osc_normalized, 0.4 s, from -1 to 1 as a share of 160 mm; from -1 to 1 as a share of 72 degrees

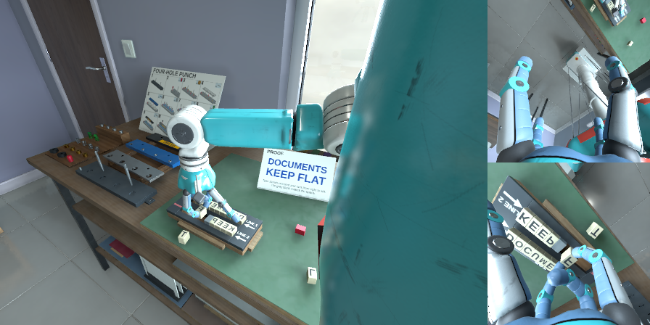R 411 -373 84, 0 0 -100, 100 -2 0, 73, tips 0 -104 100, 16 0 124, 0 -17 79, -17 0 125. L 348 -67 477, 0 0 -100, 0 -100 0, 126, tips 0 73 123, 73 0 123, 0 -73 123, -73 0 123. Base. Head -60 32. Camera 121 -78 467, 42 -73 -53, -87 -50 0

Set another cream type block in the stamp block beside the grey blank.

[-0.006, -0.030, -0.081, 0.000, 0.000, 0.000, -0.15, 0.000, 0.000, 0.000, 0.000, 0.000, 0.000, 0.000, 0.000, 0.000, 0.000, 0.000, 0.000, 0.000, 0.000, 0.000, 0.000, 0.000, 0.000, -1.00, 0.000, 0.000, 0.000, 0.000, 0.000, 0.000, 0.000, 0.000, 0.000, 0.000, 0.000, 0.000, 0.000, 0.000, 0.000, 0.000, 0.000]
